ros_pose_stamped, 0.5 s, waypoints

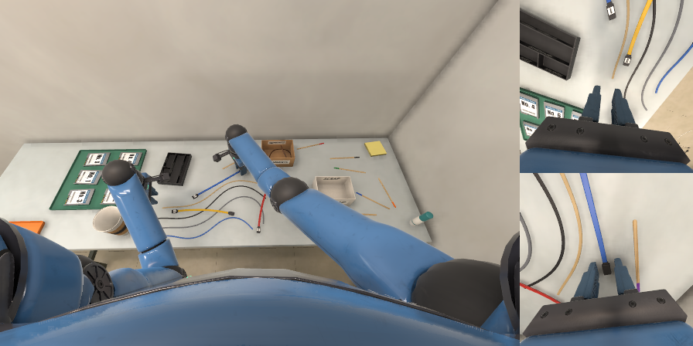R 583 91 814, 0 0 -100, 84 55 0, 30. L 405 397 892, 12 7 -99, -98 -16 -13, 23. Base. Camera 98 1 1596, 51 1 -86, 2 -100 0
right_pose: {position: {x: 0.5827, y: 0.0910, z: 0.8139}, orientation: {x: -0.475, y: -0.880, z: 0.000, w: 0.001}}
right_gripper: {position: 0.0303}
left_pose: {position: {x: 0.4054, y: 0.3974, z: 0.8919}, orientation: {x: -0.761, y: 0.645, z: -0.024, w: 0.065}}
left_gripper: {position: 0.0231}
base: {forward: 0.0000, left: 0.0000, turn_left: 0.000}

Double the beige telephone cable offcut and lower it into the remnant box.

right_pose: {position: {x: 0.5693, y: 0.0715, z: 0.8716}, orientation: {x: -0.538, y: -0.843, z: -0.001, w: 0.000}}
left_pose: {position: {x: 0.4054, y: 0.3974, z: 0.8925}, orientation: {x: -0.760, y: 0.645, z: -0.027, w: 0.074}}
base: {forward: -0.0001, left: 0.0000, turn_left: 0.000}
